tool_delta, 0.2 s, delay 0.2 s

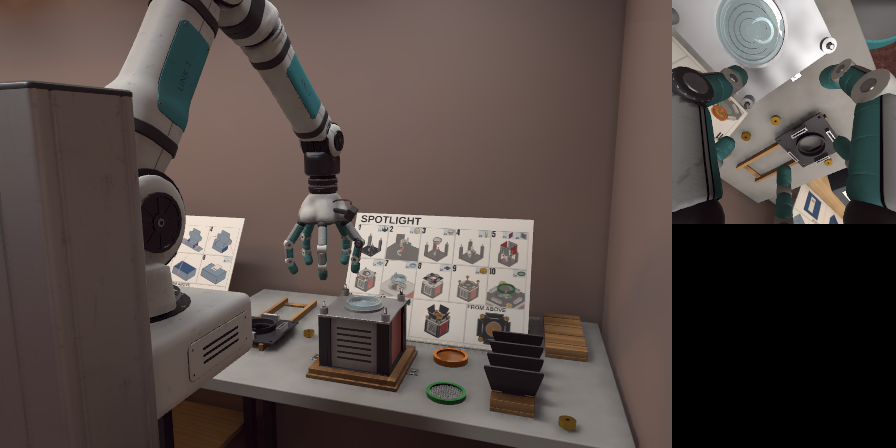R -27 263 1044, 1 100 0, -94 1 35, 112, tips 0 -64 147, 60 -20 147, 38 52 147, -38 52 147, -61 -20 147. Base. Camera 1262, 0 17 99, 100 1 0

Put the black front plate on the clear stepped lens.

R476598551499499499535t500481500i518495500m511515500r489515500l482495500 B500500500
